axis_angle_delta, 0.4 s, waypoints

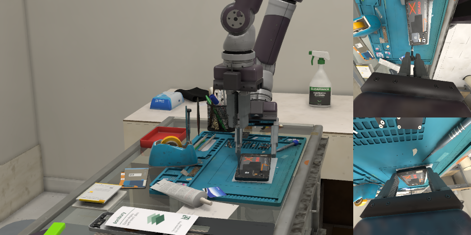R 402 74 25, -8 60 -80, -99 -14 0, 74. L 409 220 140, 0 -1 -100, -99 14 0, 14. Base. Camera 121 1414 486, 33 -91 -26, -94 -33 -3

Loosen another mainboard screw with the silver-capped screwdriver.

right position: 0.0 0.0 0.0; rotation: -0.49 -0.71 -0.51 0.1; gripper: 6.8
left position: 0.0 -0.1 0.0; rotation: 0.00 0.00 -1.00 50.8; gripper: 0.0
base: 0.0 0.0 0.0
